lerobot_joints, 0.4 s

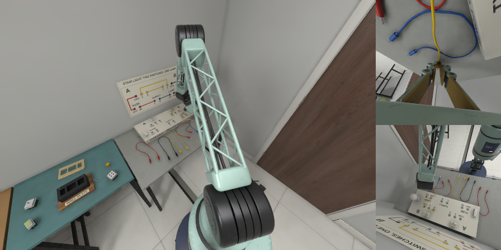R joints 29 60 93 -49 49 -37, 630 -546 842, -40 -43 -81, 75 -66 -2, 11. Torso joints 197. Base. Camera 42 157 1631, 55 -47 -69, -65 -76 0
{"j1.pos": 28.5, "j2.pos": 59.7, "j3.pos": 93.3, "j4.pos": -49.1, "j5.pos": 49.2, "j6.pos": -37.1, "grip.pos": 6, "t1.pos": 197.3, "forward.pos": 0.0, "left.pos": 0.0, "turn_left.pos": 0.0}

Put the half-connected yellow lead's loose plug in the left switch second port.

{"j1.pos": 20.5, "j2.pos": 55.8, "j3.pos": 101.9, "j4.pos": -48.3, "j5.pos": 50.4, "j6.pos": -37.6, "grip.pos": 0, "t1.pos": 197.3, "forward.pos": 0.0, "left.pos": -0.1, "turn_left.pos": 0.0}
